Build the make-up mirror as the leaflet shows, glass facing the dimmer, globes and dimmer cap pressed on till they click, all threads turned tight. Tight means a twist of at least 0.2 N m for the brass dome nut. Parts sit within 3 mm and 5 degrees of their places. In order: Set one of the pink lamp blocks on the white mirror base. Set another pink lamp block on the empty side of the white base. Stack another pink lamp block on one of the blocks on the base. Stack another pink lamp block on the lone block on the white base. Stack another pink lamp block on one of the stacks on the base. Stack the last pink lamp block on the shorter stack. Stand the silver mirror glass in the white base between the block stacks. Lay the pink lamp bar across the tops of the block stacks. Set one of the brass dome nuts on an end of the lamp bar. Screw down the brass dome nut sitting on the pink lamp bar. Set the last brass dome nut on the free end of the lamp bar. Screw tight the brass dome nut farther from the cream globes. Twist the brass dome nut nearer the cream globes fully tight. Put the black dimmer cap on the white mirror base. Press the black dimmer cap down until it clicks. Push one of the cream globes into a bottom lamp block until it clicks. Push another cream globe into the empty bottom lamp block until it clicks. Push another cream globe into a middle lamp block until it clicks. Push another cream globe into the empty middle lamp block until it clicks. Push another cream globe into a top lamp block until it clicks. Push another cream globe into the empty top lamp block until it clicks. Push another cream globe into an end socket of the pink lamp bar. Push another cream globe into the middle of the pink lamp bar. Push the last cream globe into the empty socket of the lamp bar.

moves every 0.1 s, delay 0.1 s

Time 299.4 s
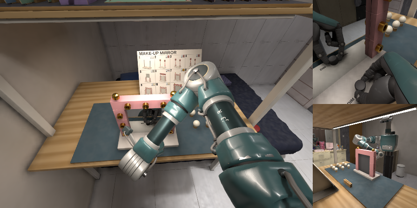C546 R495636322473582550587500549011t517526624i516560625m506545562r490543556l478542551e538556326 E483545

R499501499t500505499i501496499
R499502499t500501500i500500501
R500500499t500499500i500501500
Rt500498500i500501500
R499499499t500498500i500502499
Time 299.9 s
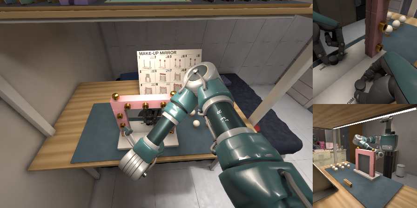C546 R495636322473582550587499549013t517525625i516561626m506545562r490543556l478542551e538556326 E483545

R499499499t500497500
R499497499t499496500i499508500m500499504r500500503l501498502
R499494499t499498500r500499504l500499503
R498488499t499501500m500499508r500498507l501498506
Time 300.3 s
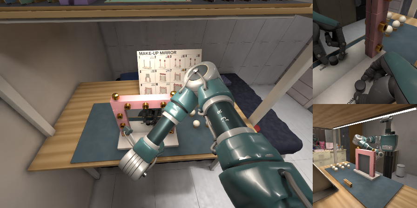C546 R495636322473582550587499549017t517522625i516564625m506545563r490543556l478542551e538556326 E483545

R497484499t499503500m500500505l500500504
R497487499m500500503r500500504l500499502
Rm500500502r500500502l500500502
Rm500500502r500500502
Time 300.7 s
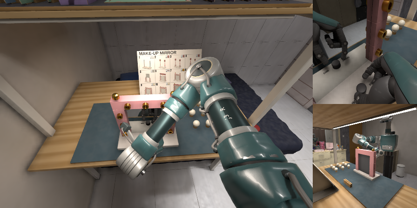C546 R494631322473582549587500549018t515523625i515570626m507544570r490541563l478540556e539552326 E483545

hold
Rt500503500i500495500m500500503r500499502l501499502
R500499499t499506500i500493500
hold
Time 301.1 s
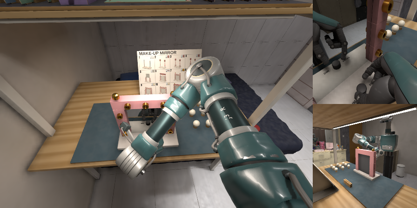C546 R494631322473582550587500549014t515526625i515566626m507543573r490540566l479539559e539552326 E483545

Rt500505500i501493500
R500501499t500505500i501493500
Rt500505500i501493500
R500502499t500505500i501493500
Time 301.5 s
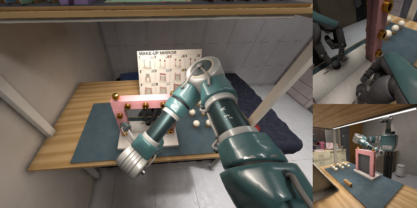C546 R494631322473582550587499549003t515532625i516558626m507544574r490540566l479539559e539552326 E483545

R499502499t500505500i501493500
R499502499t500505500i501494499
R499503499t500506500
R499505499t500506500
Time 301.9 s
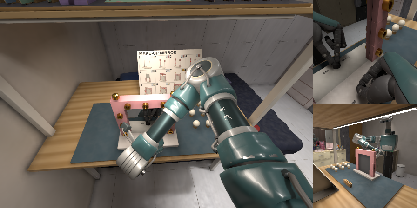C546 R494632322473582550587499549000t515537625i517550625m507544574r490540566l479539559e539553326 E483545

R500507499t500503499i499500500
R500509499500500500500
R500511499t498504498i500499500
R500513500t499517494i502488495m500500498r500500497l500501498
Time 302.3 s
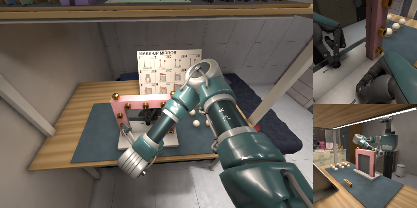C545 R494633323472581551587500549000t518537625i517550625m507544574r490540566l479539559e538554327 E483545

R500516500t499518494i502486494m500500497l501500497
R500517500m500500497r500500497
R500517501m500500497r500500497l501501497
hold
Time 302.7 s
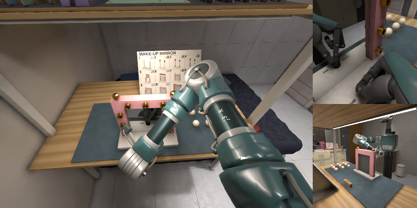C545 R494633323471581552587500549000t519537625i517548625m507544571r490540563l479539556e538555328 E483545

Rm500500497r500500497l500500498
R499517501m500500497r500500497l500500498
R499515501
R499506501t497513495i501494497m500500501r500501500l500501500
R499495501t496503498i499504500m500500505r500501504l500500504
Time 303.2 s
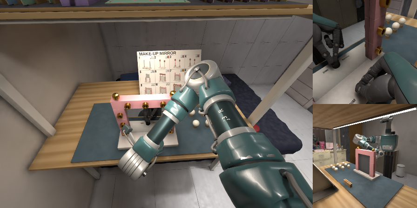C545 R494633323471581552587500549000t519537625i518548624m507544567r490540559l479540554e538555327 E483545

R499481501t496497499i498511501m500500506r500500504l500499503
R500470499t497495500i498511501m500500505r500499503l500499502e503473498
R500477497r500500502l500500502e499474498
Rr500500502l500500502e498487499
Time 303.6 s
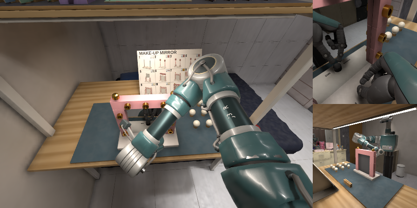C546 R494626322472582550587500549000t516536624i516557625m507544573r490540563l479539557e540548325 E483545

R499499499i500501500
Rt500499500r500500502l500500502
hold
Rt500495501i500507501m499500504
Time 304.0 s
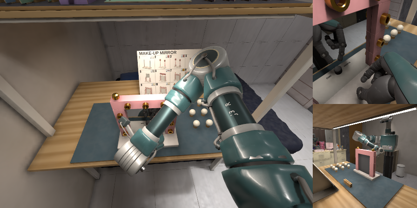C546 R494624322472582550587500549003t515534624i516560626m507544574r490540566l478539559e539545325 E483545

Rt500481503i500521503m499503521
Rt500466502i503532502m497525543
Rt500461498i507534499m499549546
Rt500471496i507526496m499558530
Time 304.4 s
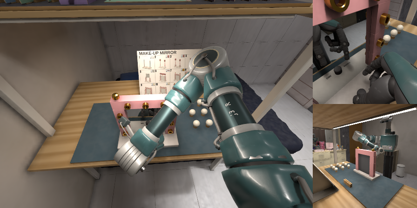C546 R494624322472582550587500549044t515510627i517586629m504553607r490540566l478539560e539545325 E483545

Ri505515496m503538509
Rm502520500
Ri501503499
R499500499
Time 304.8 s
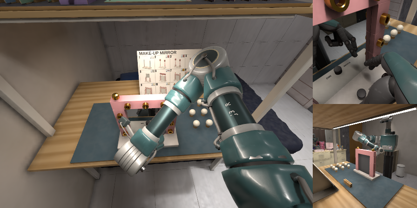C546 R494624322472582550587500549096t514488623i523603625m506605625r490540566l478539560e539545325 E483545

R498500500m500502500 B499500500
R497500502 B498499500
R496499503 B496498500
R496499504 B493498500
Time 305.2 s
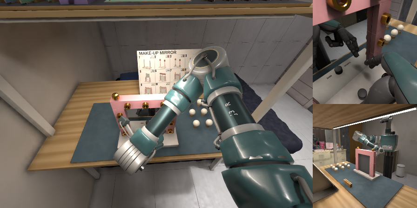C546 R493624323472582550587500549096t515488623i523605625m506606625r490540566l478539560e539545325 E483545

R495500505 B491497500
R493499506 B490496500
R492499508 B489496500
R491500510 B488496500
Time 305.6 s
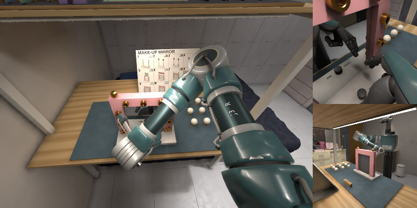C546 R491624326472582550587500549096t515488623i523605624m506606625r490540566l478539560e538544326 E483545

R490500511 B487495500
R490499511 B486494500
R490500512 B485494500
R490500512 B484494500
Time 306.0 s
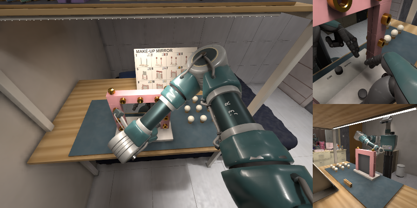C546 R487624332472582550587500549096t515488623i523605624m506606625r490540566l478539560e538544325 E483545

R489499512 B484494500
R489499511 B484494500
R489500511 B485494500
R490500511 B486495500
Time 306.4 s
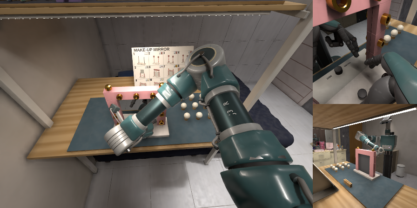C546 R483624336472582550587500549096t515488623i523605624m506606625r490540566l478539560e536544326 E483545

R491499511 B486495500
R491499510 B487495500
R492499508 B488495500
R493500507 B490496500
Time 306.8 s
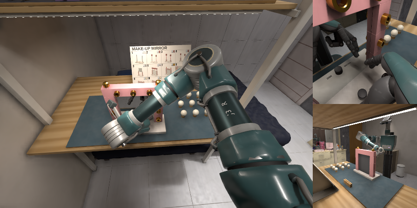C546 R479624342472582550587500549096t515488623i523605624m506606625r490540566l478539560e534544325 E483545

R494500507 B491497500
R494500505 B493498500
R496500503 B495498500
R497500501 B497498500
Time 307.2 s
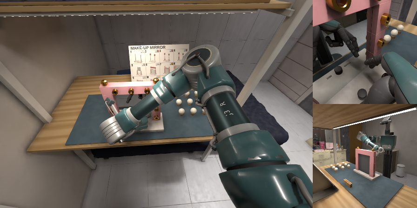C546 R477624344472582550587500549096t515488623i523605624m506606625r490540566l478539560e533544325 E483545

hold
hold
R500499499
hold
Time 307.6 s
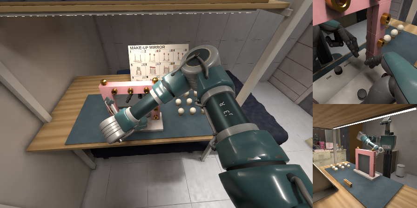C546 R476624344472582550587500549096t515488623i523605624m506606625r490540566l478539560e533544325 E483545

hold
hold
R505483496497507502500t500504501i500495501m500495500
R512465493494515504500t500509501i500490501m500490500
R517449492492522506500t500512501i500488500m500488500e518467494
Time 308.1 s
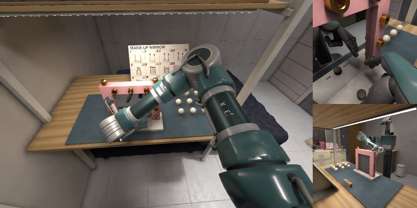C546 R478620344474583549590503543096t515490624i523601626m506604625r490540566l478539560e537540324 E483545

R519442493491525507500t500513500m500488500e517452488
R519437497491527508500t500512500i501492499m500488500e521450484
R521436501491528510500t500501500i500499500m500499500e525453481
R524438507492529512500t501507500i500494500m500496499r500500499l501500499e531462481
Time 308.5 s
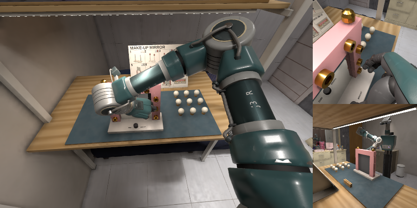C546 R487596342482587546598516507068t515506624i524589625m506589625r490540566l478539560e546521318 E483545

R528441513493531513500t500503500i500497500m500498500r499500500l501500500e532467479
R534451520493533515500i500495500m500495500e535480482
R538462525493534517500t500501500i500498500m500499500e538494488
R544481527493534517500t500507500i500496500m500496500r500501499l500500499
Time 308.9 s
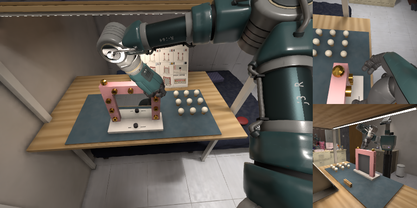C546 R499573349485588544586534461062t515509624i524585625m506586625r490540566l479539560e561512312 E483545

R546501527492534517500t500501500i500499500m500499500r501500500l500499500
R543525519488532516500t500506500i500496500m500496500r500500499l500500499
R539543511485528516500t500498500i500501500m500499500r500500501l500500501
R534554505483525518500t500498500i500501500
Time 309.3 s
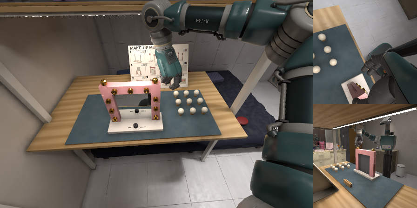C546 R515575358483590540552542426057t515512624i524583625m506584625r490540566l479539559e573519311 E483545

R531557503482523520500
R530556504483523522500
R529552507484523525500
R528545511486524527500
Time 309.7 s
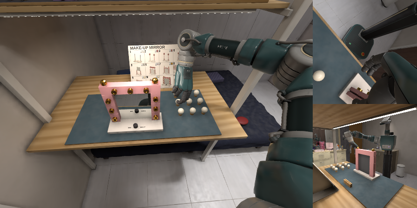C546 R529598360469592524512528405058t515510624i524584625m506583625r490540566l478539560e587537310 E483545

R526540514489524528500
R523536514493522526500
R519534512496520522500
R512528508498513514500
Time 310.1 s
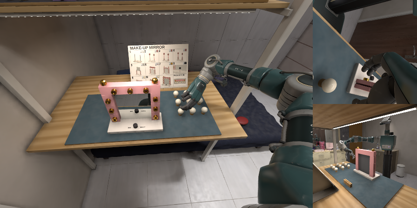C546 R539616366443579524471508405058t515510624i524584625m506583625r490540566l478539560e596553306 E483545

R506521504499507507500
R500511501500503503500m500501500
hold
hold
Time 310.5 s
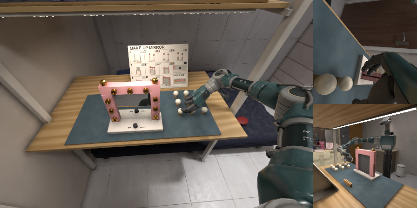C546 R542625369436571530458500409058t515510624i524584625m506583625r490540566l478539560e597560305 E483545

hold
hold
R496511499t500503500i500497500m500497500
R493521500t500505500i500495500m500495500
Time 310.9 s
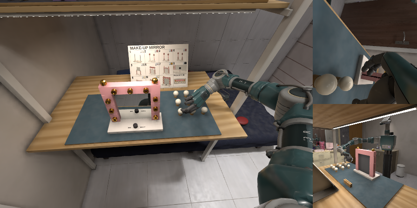C546 R542625369436570530457500410059t515510624i524584625m506584625r490540566l478539560e597560305 E483545

R491524501i500495500
R493520502t500504500i500495500m500495500
R496513500t500504500i500495500m500495500
R498507499t500504500i500495500m500495500
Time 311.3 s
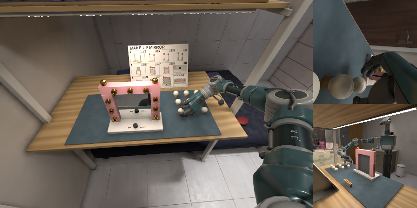C546 R539635370436571530458500409048t515515624i523578625m506578625r490540566l478539560e593564307 E483545

R499502499t500504500i500495500m500495500
Rt500504500i500495500m500495500
Rt500504500i500495500m500495500
Rt500504500i500495500m500495500
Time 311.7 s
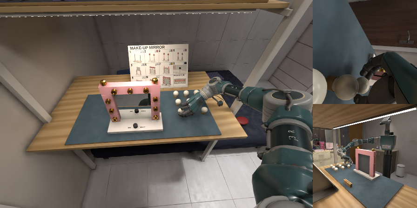C546 R539636370436570530457500409037t515520624i523572625m506572625r490540566l478539560e593566308 E483545

Rt500505500i500495500m500495500
Rt500505500i500495500m500495500
Rt500502500i500495500m500495500
Rt500503499i500499499m500499499r500500499
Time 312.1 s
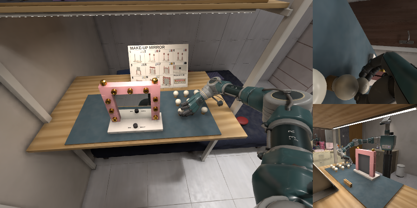C546 R539636370436571530457500409029t515523625i524567626m506567626r490540566l478539560e593566308 E483545

Rt501509498i500498499m500498499r500500498l501500498
R499499499t501514497i499496499m500496498r500500497l501500497
R499494499t501514497i499494499m500495498r500500497
R499488498i499493498m500493498r500500497l501500497
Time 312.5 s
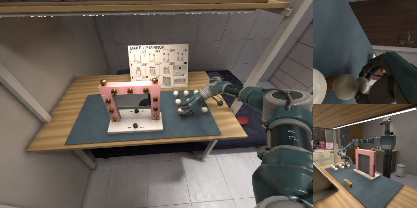C546 R539636370436571530457500410027t515525624i524567625m506567625r490540564l479539558e593566308 E483545

R499479497501499500500i499492498r500500497e503488500
R499474494502497498500r500500497l501500498e506484497
R495469484505489494500t500513497r500500497l500500498
R490468472508481490500
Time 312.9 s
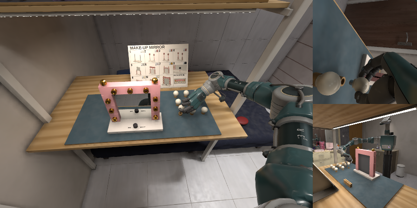C546 R539627369436571530461503408026t515525624i524566625m506566625r490540561l479539555e595560306 E483545

R484472466509476487500r500501497l500500498
R479479465509474486500
R473483467508473486500t501513497r500501498l500501498
R468483469508473486500
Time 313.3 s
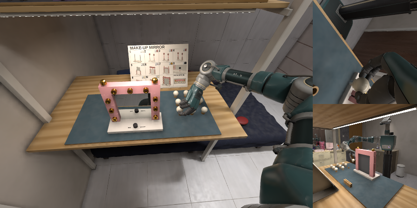C546 R530616353443580516502521402026t515525624i524566625m506566625r490541558l479540553e597550305 E483545

R463483470508474485500
R459483472508475484500r499501499l500501499e468477521
R455484474509475484500e460475523
R453486476510475484500e453475523
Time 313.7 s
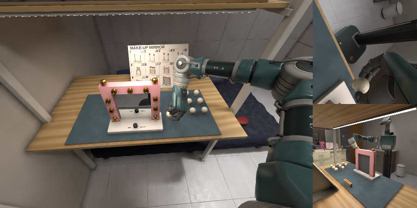C546 R515609341458590508543528414026t515525624i524566625m506566625r490542557l478541551e585541312 E483545

R451490479512477484500r500502499l500501499
R450493482515478485500
R448499486518479487500
R448506490521480489500
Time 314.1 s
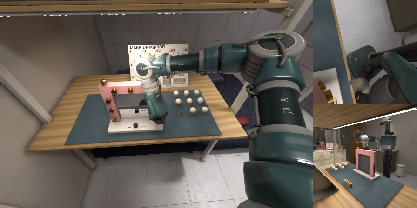C546 R495607334474595517574531440026t515525624i524566625m506566625r490543556l478542551e561532320 E483545

R449514494523483492500
R450519497524485495500e437493502
R453525498524486498500e440502500
R455528498524487500500e448518501
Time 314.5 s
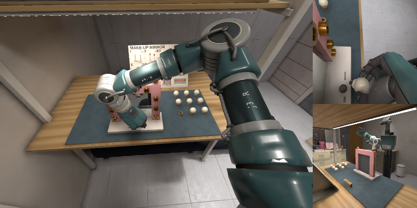C546 R474615334476587543587539471026t515525624i524566625m506566625r490543556l478542551e534529321 E483545

R457531497523488502500e457535503
R459531496522488504500e461540501
R464528498519489504500e471539500
R470523502515491504500e479536499
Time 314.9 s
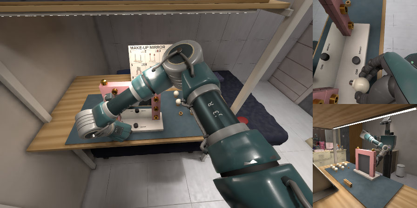C546 R457627334463569562588547500026t515525624i524566625m506566625r490543556l478542551e518544322 E483545

R480515508509494504500e491528500
R490508510505497502500e502520502
R497503508502499501500e504512502
Re502504501
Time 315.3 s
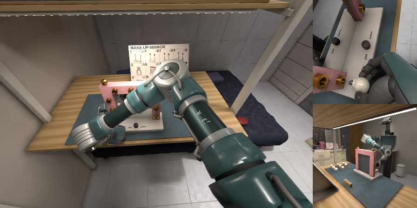C546 R451631337457562566586549510026t515525624i524566625m506566625r490543556l478542551e515552321 E483545

hold
hold
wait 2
R500500500
R501500500
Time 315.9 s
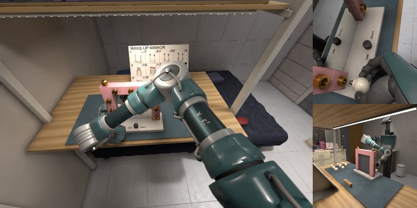C546 R451632338457562566586550510026t515525624i524566625m506566625r490543556l478542551e516553322 E483545

hold
hold
hold
R499500501502501500500
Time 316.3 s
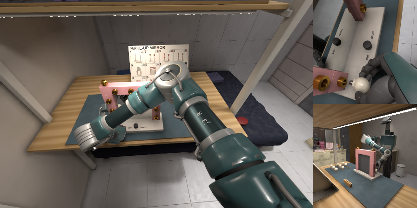C546 R451632338457562566586550510026t515525624i524566625m506566625r490543556l478542551e516554322 E483545

R498500503504503500500
R497500504504504500500
R497500505503504501500
R498500504502502500500
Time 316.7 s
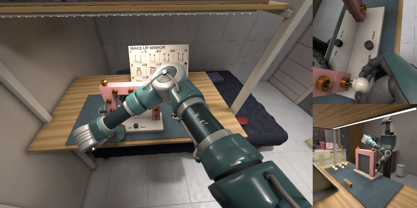C546 R450632340460558571586550508026t515525624i524566625m506566625r490543556l478542551e514555321 E483545

R499500504501501500500
R500500503
R500500502
hold
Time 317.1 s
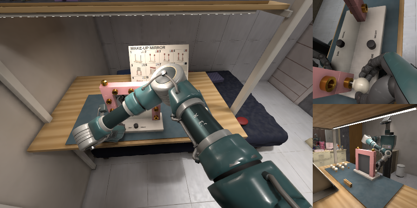C546 R450632342460558572586550508026t514524624i524565625m506566625r490543556l478542551e514555321 E483545

R500500501t503514497i499494499
hold
hold
R501500500
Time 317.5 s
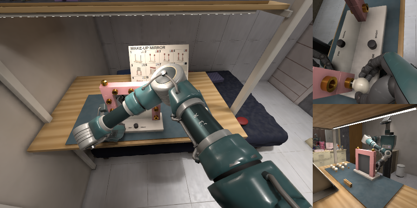C546 R450632342460558571586550508026t515524624i524565626m506566625r490543556l478542551e514555321 E483545

R500500502
R500500503
R500500504
R500500504
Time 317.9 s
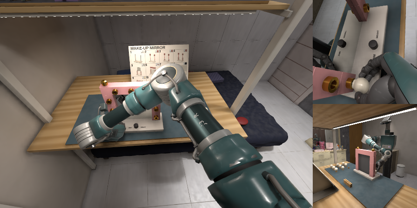C546 R450632343460558571586550508026t515524624i524565626m506566625r490543556l478542551e514555321 E483545

R500500504
R500500504
R499501504
R499501503
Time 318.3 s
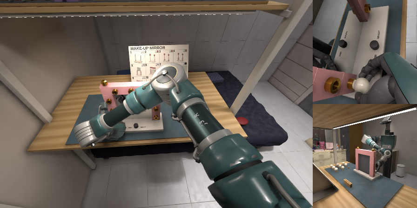C545 R450631344460558571586550508026t514524624i524565626m506566625r490543556l478542551e514555322 E483545

R499501501
R500502499
R500502497
hold
